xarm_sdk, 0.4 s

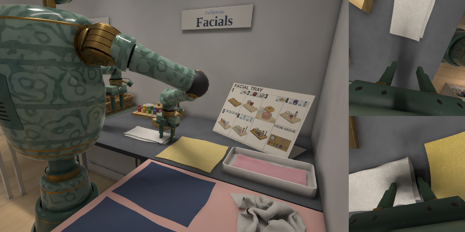R 409 -240 15, 0 8 -100, 0 -100 -8, 52. L 383 55 142, 1 1 -100, -100 0 -1, 50. Base. Camera -417 -748 448, 83 47 -31, 49 -87 1
right.set_servo_cartesian([408.7, -240.1, 15.4, -175.2, 0.1, -0.2])
right.set_gripper_position(402)
left.set_servo_cartesian([382.9, 55.0, 142.3, -179.7, 0.4, -90.2])
left.set_gripper_position(385)
base.move(0.0, 0.0, 0.0)

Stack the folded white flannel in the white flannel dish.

right.set_servo_cartesian([408.7, -237.6, 13.3, -175.0, 0.1, -0.1])
right.set_gripper_position(342)
left.set_servo_cartesian([383.4, 55.1, 141.9, -179.7, 0.4, -90.2])
